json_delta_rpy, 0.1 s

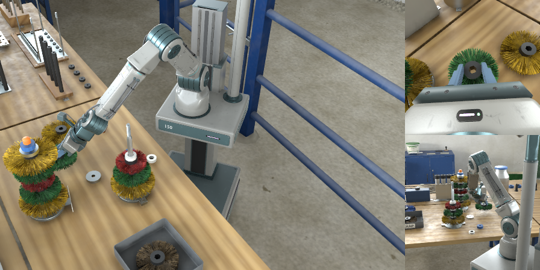R 548 -350 878, 13 -69 -71, -98 -18 0, 42. Base. Camera 1478 436 1944, -73 -20 -65, -30 95 5

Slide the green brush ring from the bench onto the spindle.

{"arm": {"position": {"x": 0.8, "y": 10.1, "z": 22.1}, "grip": 0.29}}
